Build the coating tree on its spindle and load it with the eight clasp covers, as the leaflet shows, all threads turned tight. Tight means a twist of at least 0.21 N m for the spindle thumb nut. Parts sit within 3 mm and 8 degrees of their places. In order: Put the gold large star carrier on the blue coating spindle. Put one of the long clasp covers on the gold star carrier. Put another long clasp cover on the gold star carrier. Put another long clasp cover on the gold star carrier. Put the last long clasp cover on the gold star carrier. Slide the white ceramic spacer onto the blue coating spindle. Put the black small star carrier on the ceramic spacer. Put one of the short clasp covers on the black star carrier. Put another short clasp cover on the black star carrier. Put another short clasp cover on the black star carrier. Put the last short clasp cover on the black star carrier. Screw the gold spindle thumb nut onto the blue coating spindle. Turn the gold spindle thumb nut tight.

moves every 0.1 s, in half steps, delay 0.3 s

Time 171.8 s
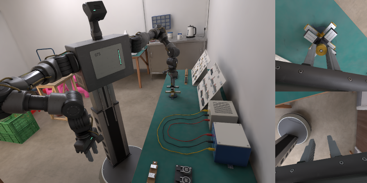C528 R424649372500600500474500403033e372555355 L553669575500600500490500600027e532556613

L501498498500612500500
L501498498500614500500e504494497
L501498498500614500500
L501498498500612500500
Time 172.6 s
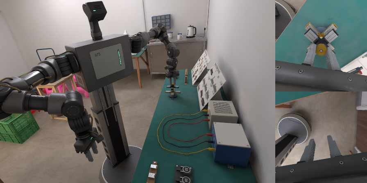C528 R424649372500600500474500403033e371555355 L553669574500600500600500508027e534554612

L503498499500612500500
L503498499500612500500
L503498499500610500500
L503498499500612500500e500496500
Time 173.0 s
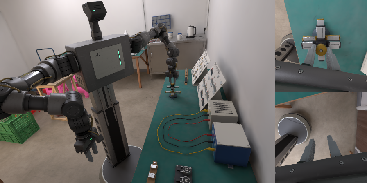C528 R424649372500600500474500403033e372555355 L552669574500600500572500431027e535553612

L504498497500612500500
L504498497500614500500
L504498497500612500500
L504498497500612500500e504496497
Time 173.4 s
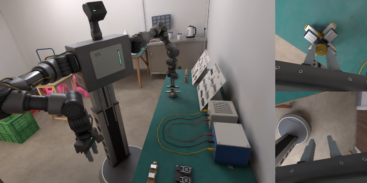C528 R424649372500600500474500403033e372555355 L552669575500600500498500400027e536552611

L504498497500614500500
L504498497500612500500e500502500
L505498496500612500500
L503498495500612500500
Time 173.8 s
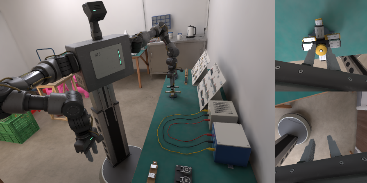C528 R424649372500600500474500403033e372555355 L552669575500600500425500434027e537551610

L503498495500612500500
L503498495500602500500
L502498496500584500500e500502500
L502498496500558500500
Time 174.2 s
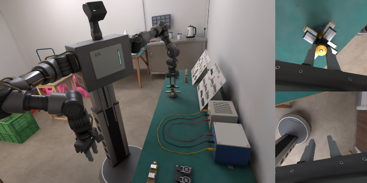C528 R424649372500600500474500403033e372555355 L553669575500600500401500511027e538550609

L500496496500528500500
hold
hold
hold
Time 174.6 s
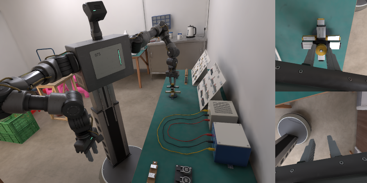C528 R424649372500600500474500403033e371555355 L553669575500600500415500553027e538550609

L500496496500498500512
hold
hold
hold
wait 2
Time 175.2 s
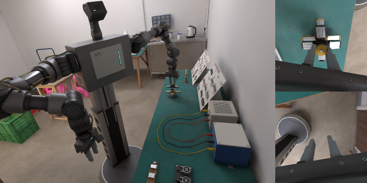C528 R424649372500600500474500403033e371555355 L553669575500600500415500553034e538550609

L499502502500486500500
L500502500500462500500
L500500500500434500500
L500498500500412500500
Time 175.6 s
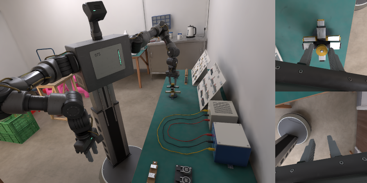C528 R424649372500600500474500403033e371555355 L553669574500600500414500552039e538550609

L500498500500400500500e492506507
L500500500500396500500
L500500500500396500500
L499500502500398500500
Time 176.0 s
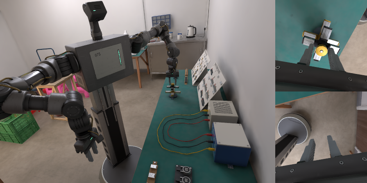C528 R424649372500600500474500403033e372555355 L553669574500600500400500502039e537550610

L500500500500396500500
L500500500500394500500e495504504
L500500500500396500500
L500500500500396500500e492508507
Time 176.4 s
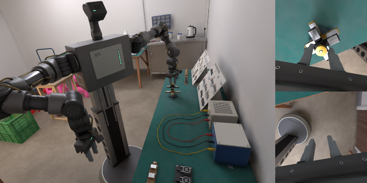C528 R424649372500600500474500403033e371555355 L553669574500600500427500431039e537551610

L500500500500396500500
L500498500500396500500
L500498500500396500500
L500500500500396500500e496508503
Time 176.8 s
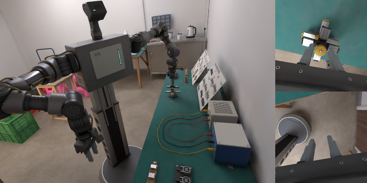C528 R424649372500600500474500403033e372555355 L553669574500600499496499400039e535552611

L500500500500396500500
L500500500500396500500
L499500502502396501500e495506504
L500500500500396500500
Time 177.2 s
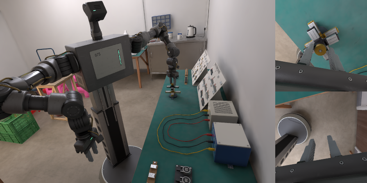C528 R424649372500600500474500403033e371555355 L553669574500600500567500425039e535553612

L500500500500396500500
L498500499499396502500
L500500500500396500500e496506503
L500500500500396500500
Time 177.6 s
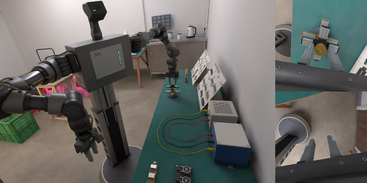C528 R424649372500600500474500403033e372555355 L553669574500600500600500493039e534554612

L500500500500404500500
L500500500500420500500e496506503
L500500500500448500500
L498498499500476500500
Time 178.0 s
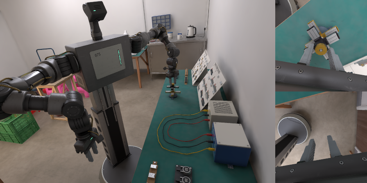C528 R424649372500600500474500403033e371555355 L553669574500600500577500564039e533555613

hold
L500500500
hold
L500500500500502500461
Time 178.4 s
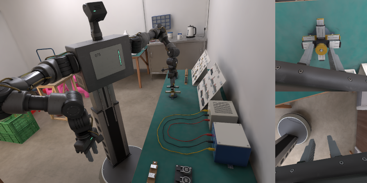C528 R424649372500600500474500403033e371555355 L553669574500600500552500585039e533555613

hold
hold
hold
hold
hold
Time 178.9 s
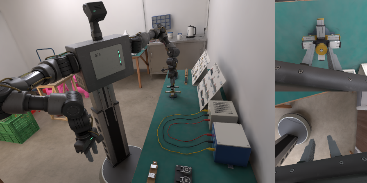C528 R424649372500600500474500403033e371555355 L553669574500600500553500585027e533555613

L498500499499514502500
L498500499499538502500
L500500500499566502500
L500500500500590500500e504500497
L500500500500602500500
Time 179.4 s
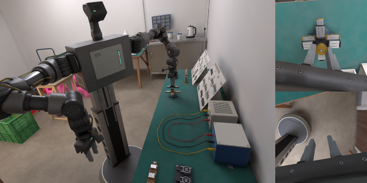C528 R424649372500600500474500403033e371555355 L553669574500600500559500581027e533555613

L500500500500606500500
L502500501500608500500e504496497
L502500501500606500500
L502500501500608500500
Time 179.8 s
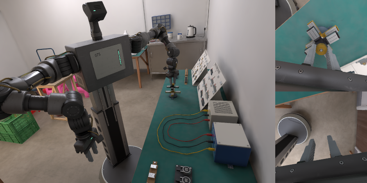C528 R424649372500600500474500403033e371555355 L553669574500600500596500526027e534554612

L502500501500608500500e504496497
L504500502500606500500
L504500500500606500500e504498497
L504500500500608500500
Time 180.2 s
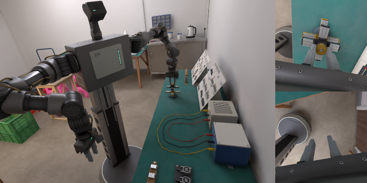C528 R424649372500600500474500403033e372555355 L552669574500600500586500449027e535553611

L504500500500606500500
L505500498500606500500e504498497
L505498498500608500500
L505498498500606500500
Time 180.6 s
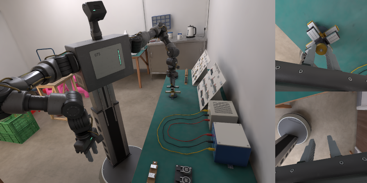C528 R424649372500600500474500403033e372555355 L552669575500600500525500403027e536552611

L505498498498606499500e501500498
L505498496498606499500
L505498496498608499500
L505498496498598499500
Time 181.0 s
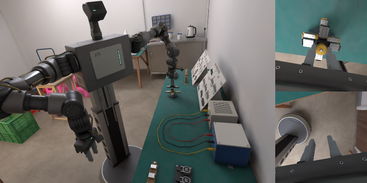C528 R424649372500600500474500403033e372555355 L552669575499600500449500414027e536551610

L503498495498580499500
L503498495498556499500e500500500
L503498495498528499500
hold
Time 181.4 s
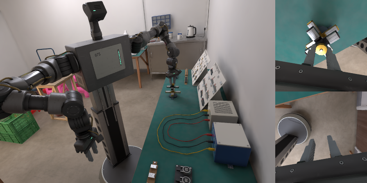C528 R424649372500600500474500403033e371555355 L552669575500600500404500471027e537550609

hold
hold
L503498495498502499533
hold
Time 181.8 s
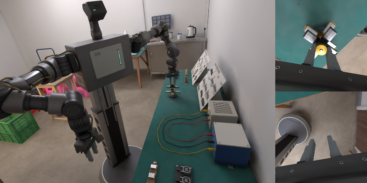C528 R424649372500600500474500403033e372555355 L553669575500600500401500488027e537550609

hold
hold
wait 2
L499488502
L500468500
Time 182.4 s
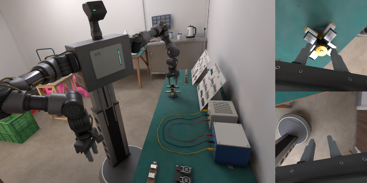C528 R424649372500600500474500403033e372555355 L553669574500600500401500488060e537550609

L500442500
L498418499e457464522
L497410501e452462522
L499414502e457464518
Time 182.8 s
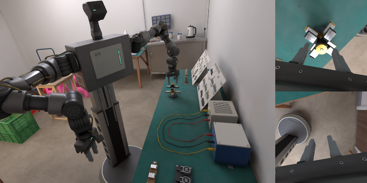C528 R424649372500600500474500403033e372555355 L553664574500600499401500488060e533547612

L499428502
L500448500
L503468499
hold
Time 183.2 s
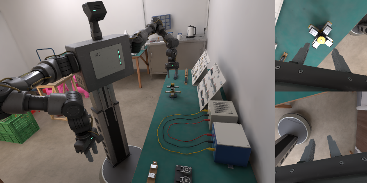C528 R424649372500600500474500403033e372555355 L553646575501600499401501489060e524539616

L500498500
hold
hold
hold
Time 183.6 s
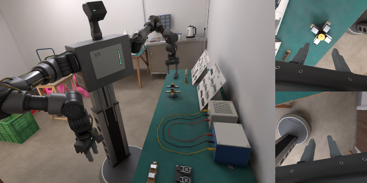C528 R424649372500600500474500403033e372555355 L553640574500600500401500488060e523537616

hold
hold
hold
hold
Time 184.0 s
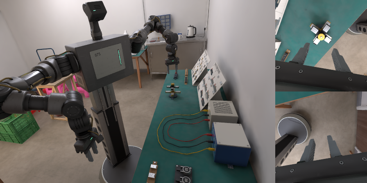C528 R424649372500600500474500403033e372555355 L553640575500600500401500488060e523537616

hold
hold
hold
hold
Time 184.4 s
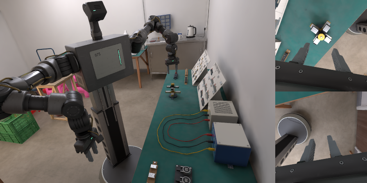C528 R424649372500600500474500403033e372555355 L553640575500600500401500488060e523537616

done
